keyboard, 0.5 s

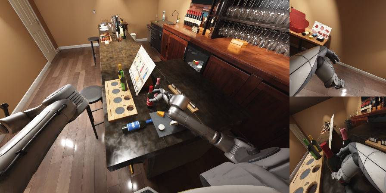R 45 529 544, -81 56 18, 22 0 98, 41, tips 14 22 134, 26 78 135, 7 80 135, -11 43 68. L -772 512 325, -55 54 64, 75 -1 66, 66, tips 12 -10 134, 25 -91 136, 6 -92 135, -11 -43 71. Base. Head -18 44. Camera 633, 0 69 72, 100 0 0

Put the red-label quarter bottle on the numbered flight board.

R> r36 x15 thumb 1 2 -1 index 0 -2 0 middle 0 -2 0 ring 0 1 -6 L> x1
